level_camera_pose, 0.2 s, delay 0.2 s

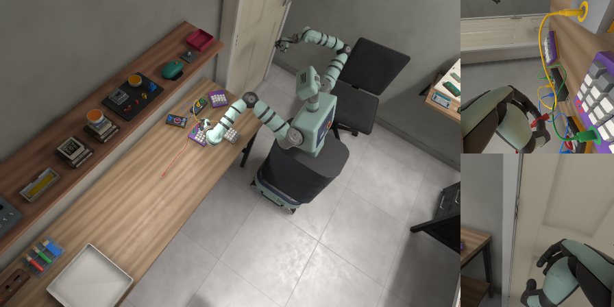R 469 1291 1451, -38 85 -36, -69 0 72, 14, tips 14 21 91, 14 58 92, 5 36 63. L -24 1427 928, -70 63 34, -25 23 -94, 0, tips 15 -29 90, 16 -45 92, 6 -38 52. Base. Camera 1533, 10 88 46, 99 -12 0
R617823613462585464431500572014t500500500i500500500m500500500 L494857482430563534475523406000t500500500i500500500m500500500 B500500500

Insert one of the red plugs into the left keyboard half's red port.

L492862488426556538458507409001t501492496i501507496
